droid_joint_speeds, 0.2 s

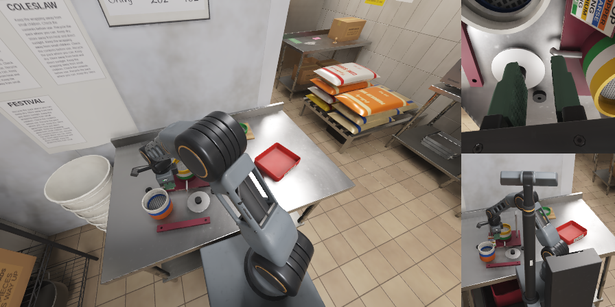R joints -34 32 100 0 48 -60, 452 262 145, 0 1 -100, 100 5 0, 26. Torso joints 581. Base. Head -18 48. Camera 15 142 747, 63 -21 -75, -31 -95 0

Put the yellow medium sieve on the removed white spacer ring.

[0.46, 0.13, -0.37, 0.02, 0.25, 0.09, 0.73, 0.000, 0.000, 0.000, 0.00, 0.00, 0.00]
